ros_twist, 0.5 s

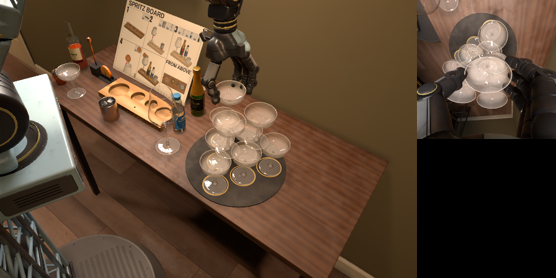R 618 45 256, 3 -16 -99, 98 18 0, 81, tips 0 -50 177, 30 43 179, 0 54 179, -30 46 179. Base. Camera 223 -586 832, 32 61 -72, 89 -46 0

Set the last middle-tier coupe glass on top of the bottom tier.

twist: {linear: {x: 0.005, y: -0.014, z: -0.005}, angular: {x: -0.01, y: -0.01, z: -0.02}}
gripper: {position: 0.066}
thumb: {thumb_x: 0.000, thumb_y: 0.000, thumb_z: 0.000}
index: {index_x: 0.000, index_y: 0.000, index_z: 0.000}
middle: {middle_x: 0.000, middle_y: 0.000, middle_z: 0.000}
ring: {ring_x: 0.000, ring_y: 0.000, ring_z: 0.000}
cmd_vel: {linear: {x: 0.000, y: 0.000}, angular: {z: 0.000}}
